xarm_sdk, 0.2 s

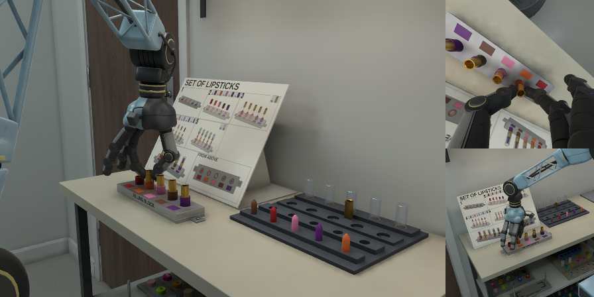R 544 317 64, -3 6 -100, -46 88 7, 8, tips 0 -15 174, 30 96 176, 0 16 176, -30 95 176. Camera -8 -517 327, 67 71 -21, 73 -69 0
arm.set_servo_cartesian([544.1, 317.4, 63.7, 175.9, 0.1, -152.3])
arm.set_gripper_position(47)
arm.move_thumb(0.0, -15.3, 174.1)
arm.move_index(30.3, 95.6, 175.8)
arm.move_middle(0.0, 16.4, 176.4)
arm.move_ring(-30.3, 94.7, 176.2)

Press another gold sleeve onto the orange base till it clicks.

arm.set_servo_cartesian([543.8, 317.5, 54.6, 176.0, -0.2, -152.3])
arm.set_gripper_position(0)
arm.move_thumb(0.0, 15.0, 157.0)
arm.move_index(30.3, 95.3, 175.9)
arm.move_middle(0.0, -30.9, 145.9)
arm.move_ring(-30.3, 94.6, 176.3)
